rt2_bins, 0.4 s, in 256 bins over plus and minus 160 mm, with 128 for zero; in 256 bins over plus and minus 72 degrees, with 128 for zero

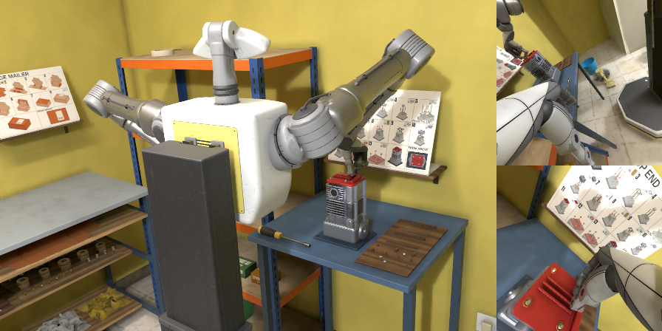R 615 -69 239, -4 -10 -99, 100 0 -4, 0, tips 18 41 123, 19 60 124, 7 47 73, -11 44 65. L 311 359 117, 0 0 -100, -30 95 0, 74, tips 9 10 133, 16 -112 134, 6 -47 81, -11 -43 72. Base. Camera -827 -788 817, 73 61 -31, 62 -78 -8

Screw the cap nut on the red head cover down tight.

0 128 128 129 127 123 88 255 129 132 126 129 126 127 128 128 127 128 129 127 128 128 128 128 128 128 73 128 128 128 128 128 128 128 128 128 128 128 128 128 128 128
